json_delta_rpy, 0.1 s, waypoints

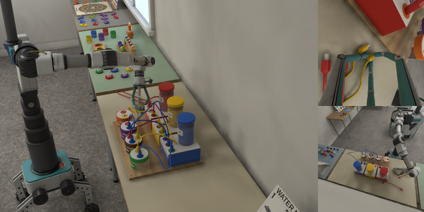R 604 -195 15, -25 -53 -81, -96 1 29, 16, tips 0 -13 198, 14 8 198, -12 6 198. Base. Camera -43 -1940 1224, 34 77 -54, 91 -42 -3

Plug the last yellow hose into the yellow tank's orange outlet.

{"arm": {"position": {"x": 0.2, "y": -0.1, "z": -0.1}, "rotation": {"roll": 0.1, "pitch": 0.0, "yaw": 0.0}, "grip": 0.01, "thumb": {"thumb_x": 0.0, "thumb_y": 5.7, "thumb_z": -2.2}, "index": {"index_x": -7.9, "index_y": -4.0, "index_z": -2.4}, "middle": {"middle_x": 8.0, "middle_y": -4.0, "middle_z": -2.4}}, "base": {"forward": 0.0, "left": -0.2, "turn_left": 0.0}}
